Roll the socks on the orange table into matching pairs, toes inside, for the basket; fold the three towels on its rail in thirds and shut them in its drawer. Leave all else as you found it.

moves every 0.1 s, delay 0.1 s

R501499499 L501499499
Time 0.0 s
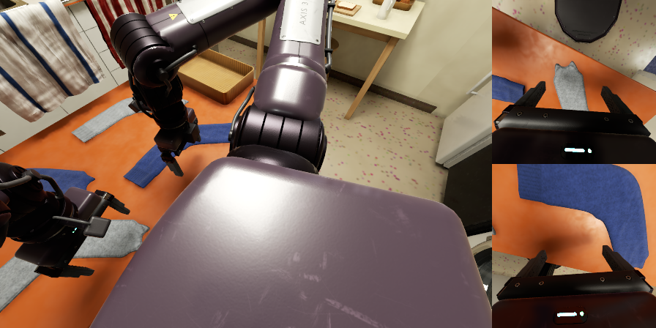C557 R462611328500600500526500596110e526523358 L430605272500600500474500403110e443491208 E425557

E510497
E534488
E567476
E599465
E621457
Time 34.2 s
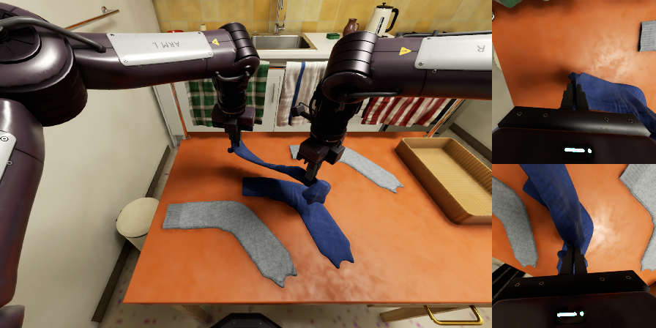C546 R546598334500600500577500564003e598511282 L495598367501599512598501483005e445519302 E500546

R526500486500505499500 L529501493497502500500
R524501486500504499500e516505485 L527501492497502500500
R521502486500504499500e514504485 L523502491497502500500e531504494
R518502486500505500500 L518502491498502501500e527502493
R513501486500505500500 L514501491498502501500
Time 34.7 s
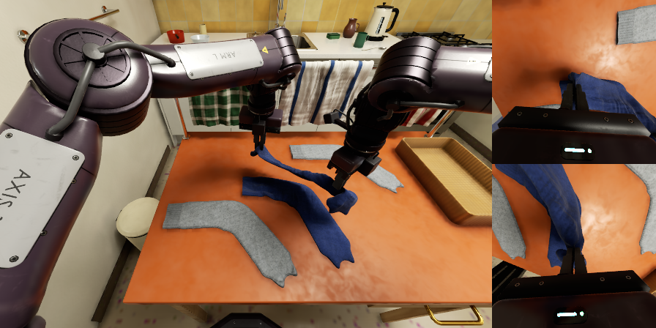C546 R561599326500600500582500557003e610514272 L512599364501600506598500479005e463521301 E500546

R509501486500505500500 L511502491497502500500
R506503486499505499500 L506503490497502500500
R503504486500504499500 L502504490497502500500
R498507485500503500500 L497508489498501500500
R493511483 L492512488
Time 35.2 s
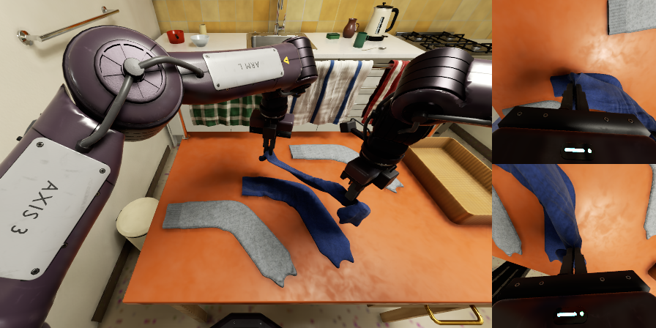C546 R566600319501600500587500550003e616518266 L518600360500600501597500475005e470523299 E500546

R489517483 L487517487
R485522484 L485522486
R485524486e497503509 L485524487
R486522490 L487523488
R488520495500501500500 L489520489
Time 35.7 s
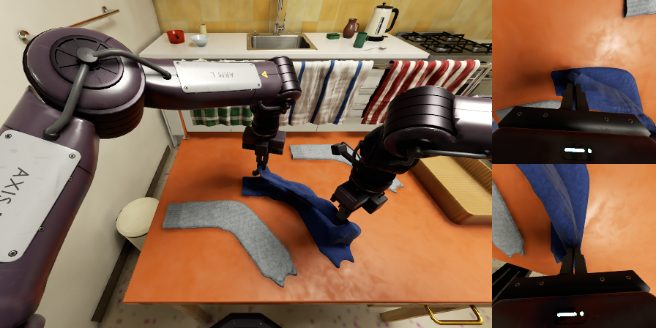C546 R561611311500600500587500549003e617521268 L512611353500600500597500475005e457524303 E500546

R490518498500503500500 L491518491
R492517500501504500500 L492517492
R492517502501504500500 L493517493
R492516503500504501500 L494516494
R493514503500504500500e497511513 L495514495
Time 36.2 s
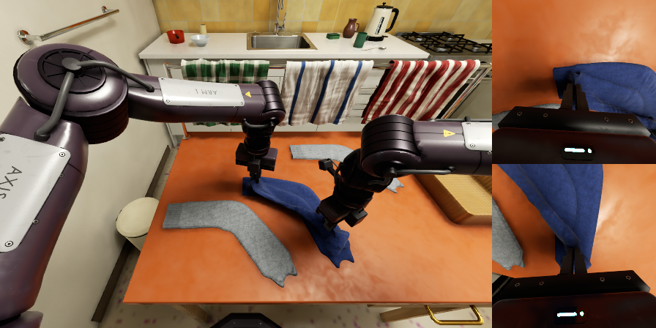C546 R556621311501600500590500544003e614524275 L508622349500600500597500475005e450528306 E500546

R496508502e499511509 L497508496
L498502498
R499499499 L499499499
hold
hold
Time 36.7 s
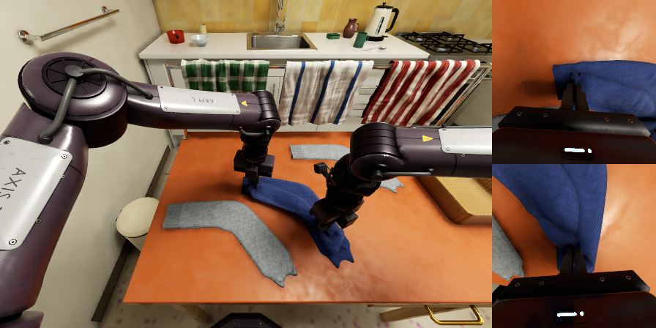C546 R554626312500600500591500541003e613527278 L507626348500600500597500475005e449530307 E500546

hold
R499499500 L498500500
R498499500 L498500501
L498500500
hold
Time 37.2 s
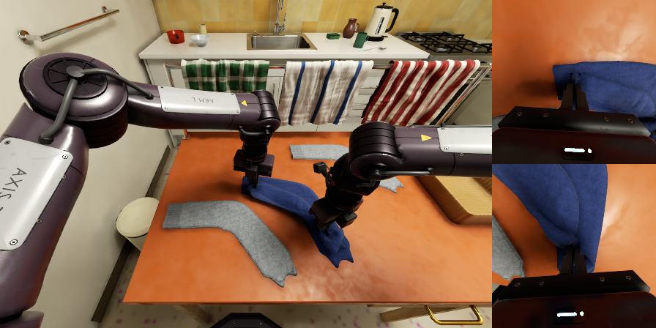C546 R554625312500600500591500541003e612527279 L507626348500600500597500475005e449530307 E500546

hold
hold
R501500503 L498500503
R502501507 L497501507
R502502507 L498501507
R501501505500500500510 L499501505500500500508
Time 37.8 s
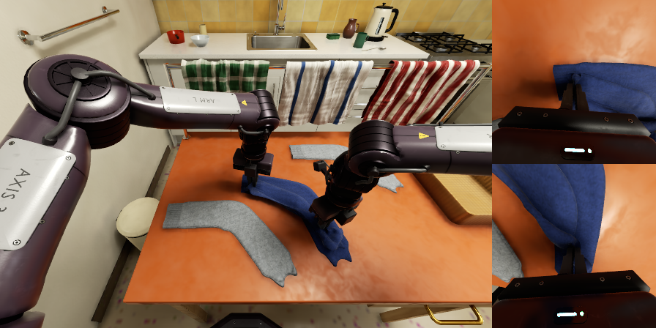C546 R555626314500600500591500541003e612527279 L506626351500600500597500475005e450530307 E500546

R500500501500500500508 L499500501
hold
hold
hold
hold
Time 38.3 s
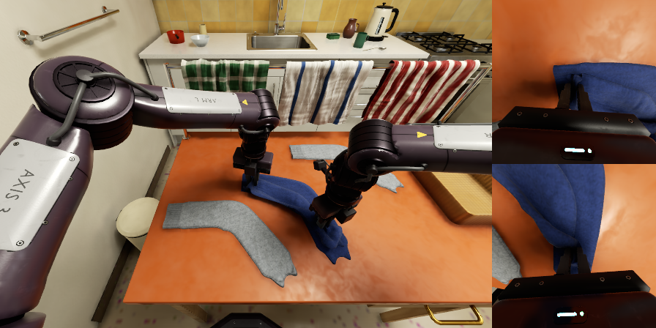C546 R555626315500600500591500541011e612527279 L506626352500600500597500475013e451531307 E500546

R499499500500500500511 L499499499500500500512
hold
hold
hold
hold
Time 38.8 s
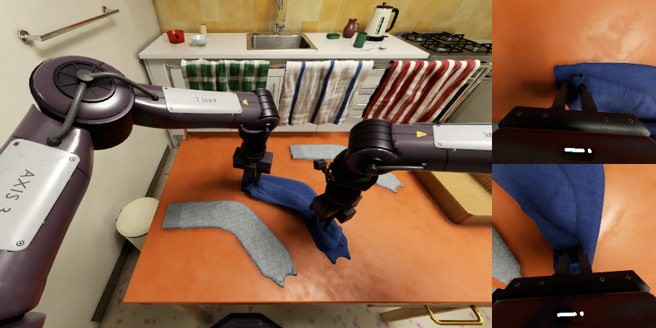C546 R555626315500600499591500541021e612527279 L506626352500600500597500475025e451531307 E500546

hold
R499500499500500500512 L499500499500500500513
hold
hold
hold
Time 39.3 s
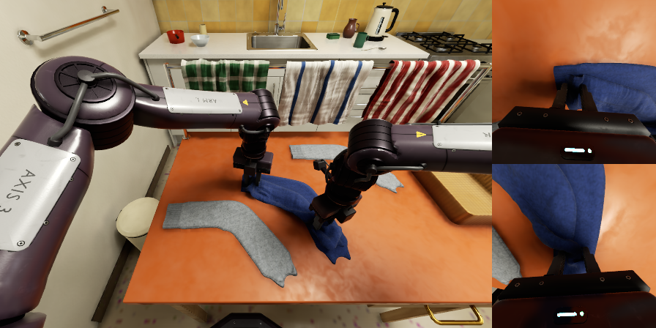C546 R555626315500600499591500541034e612528279 L506626352500600500597500475025e451531307 E500546

hold
hold
R499499499501500500511 L499499498500500500512
hold
L499499499
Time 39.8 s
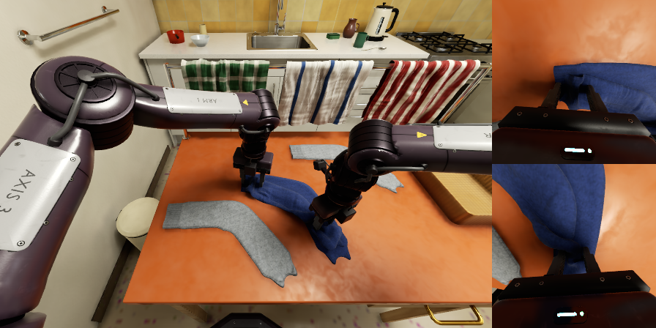C546 R555626315500600500591500541034e612528279 L506626351500600500597500475050e451531307 E500546

hold
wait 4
R500498498 L499498499500500500504
R500494498500495500500 L498495499
R499489498500490500503 L498489499500500500507
R500481496500489500500 L497481498
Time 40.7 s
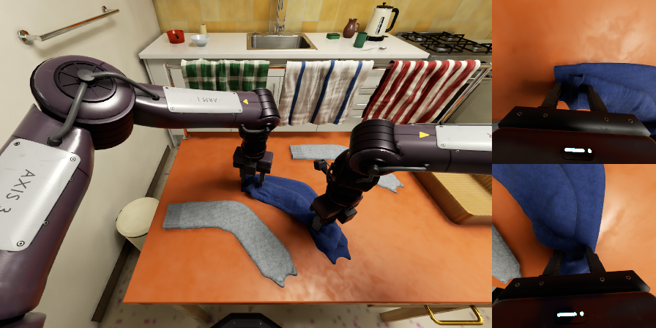C546 R555625315500600500590500544045e613527278 L506626352500600499597500475050e451530307 E500546

R501473494500489500505 L496473498501500500504
R501467494500489500500e502486488 L496466498
R501466494500489500500 L496465499
R500478496 L497478499
R500492498
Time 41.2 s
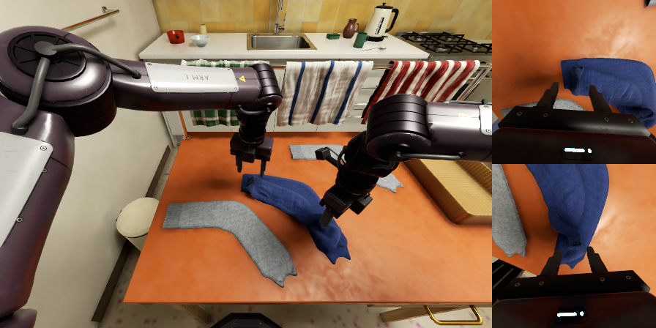C546 R556611313499600500578500562050e615522272 L505611352500600500597501475060e449523304 E500546

L499500499
R499500500
hold
hold
R498499498500499500500
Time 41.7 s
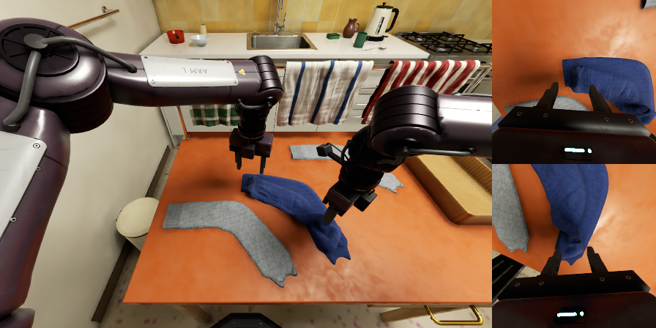C546 R556609313499600500578501563050e615522271 L504609351499600500597501475060e449522303 E500546

L499499498
hold
R499499499
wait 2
B498497500
B491490500
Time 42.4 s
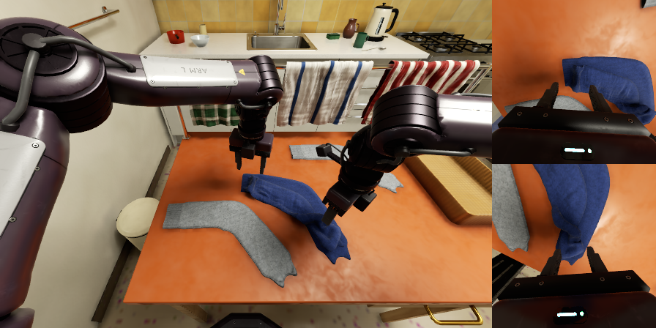C546 R556609312499600500577501564050e615522272 L504609351499600500597501475060e449522304 E500546

B481480499
L502497496500500500500 B472470499
B466462498
B462457498
B460456498
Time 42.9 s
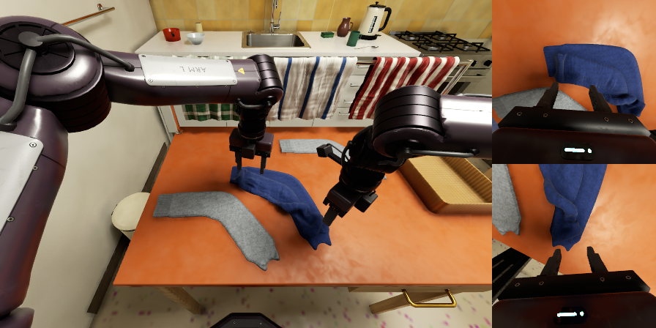C546 R556609312500600500577500564050e616522270 L505609351500600500597500475060e449521303 E500546

B462458499
L497501500 B466463499
B473470499
B481479499
B491490499
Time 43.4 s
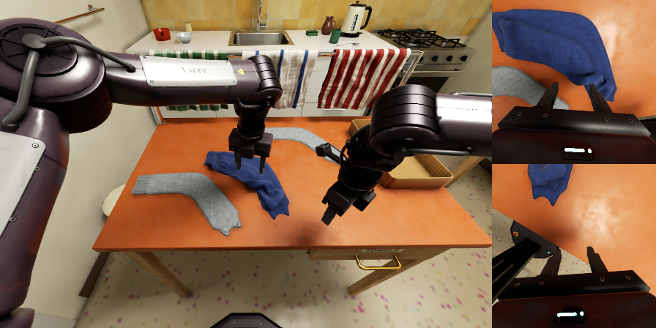C546 R555609313499600500577501564050e613522273 L504609352499600500597501475060e447522305 E500546

hold
hold
hold
hold
hold
